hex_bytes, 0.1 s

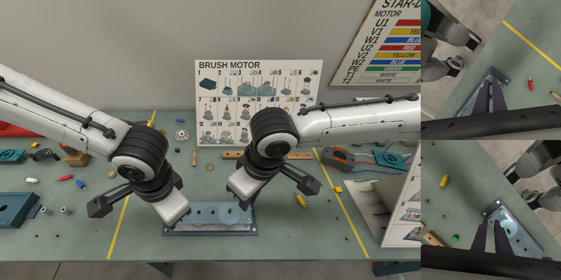R 95 456 194, 0 100 0, -76 0 -65, 17. L -97 457 152, -1 100 -1, -71 0 71, 8. Base. Head 0 48. Camera 529, 0 74 67, 100 0 0

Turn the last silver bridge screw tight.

7FD7FD8018018027A9FFF8008008008037FF850D29800800800800800
